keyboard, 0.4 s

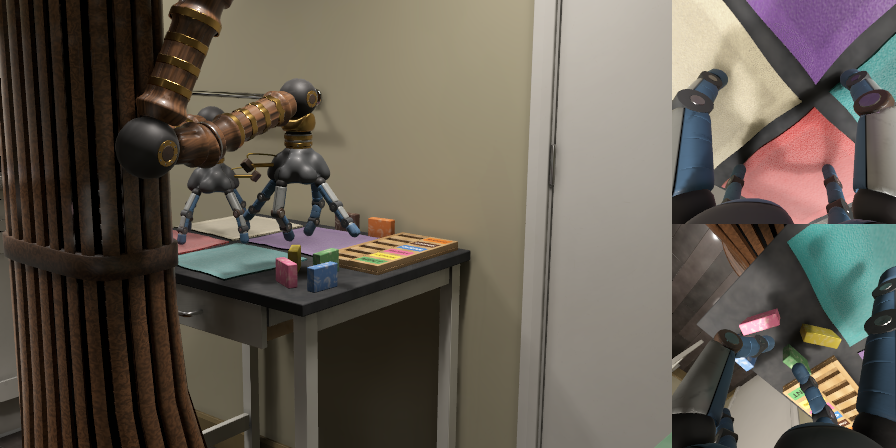R -80 399 1881, 0 100 1, 59 0 81, 44, tips 0 -32 179, 145 0 159, 0 31 179, -145 0 159. L -316 484 2271, 0 100 0, 76 0 -65, 195, tips 0 110 179, 110 0 179, 0 -110 179, -110 0 179. Base. Camera 1327, 0 20 98, 100 0 0

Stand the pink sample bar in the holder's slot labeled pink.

R> a11 f2 s24 e11
